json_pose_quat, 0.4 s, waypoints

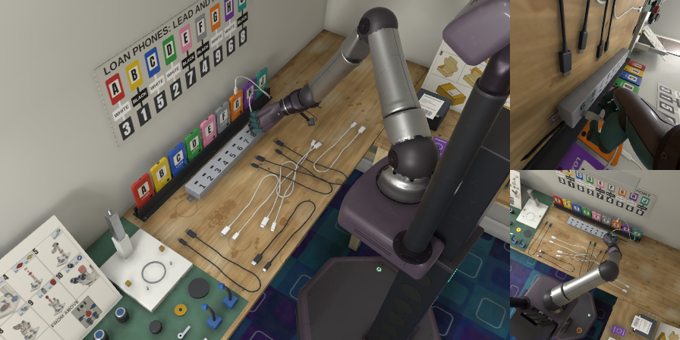R 641 -33 60, 89 4 -46, -16 96 -24, 4, tips 17 33 106, 18 59 108, 7 45 63, -10 43 56, -22 41 51. Base. Camera -175 811 1168, 45 -47 -76, -72 -69 0
{"arm": {"position": [0.641, -0.033, 0.060], "rotation": [0.518, -0.135, 0.842, -0.061], "gripper": 0.004, "thumb": [0.017, 0.033, 0.106], "index": [0.018, 0.059, 0.108], "middle": [0.007, 0.045, 0.063], "ring": [-0.010, 0.043, 0.056], "little": [-0.022, 0.041, 0.051]}, "base": [0.000, 0.000, 0.000]}

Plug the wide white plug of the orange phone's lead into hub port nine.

{"arm": {"position": [0.641, -0.036, 0.058], "rotation": [0.517, -0.096, 0.851, 0.003], "gripper": 0.000, "thumb": [0.018, 0.038, 0.103], "index": [0.019, 0.053, 0.105], "middle": [0.007, 0.046, 0.063], "ring": [-0.010, 0.044, 0.056], "little": [-0.021, 0.041, 0.052]}}
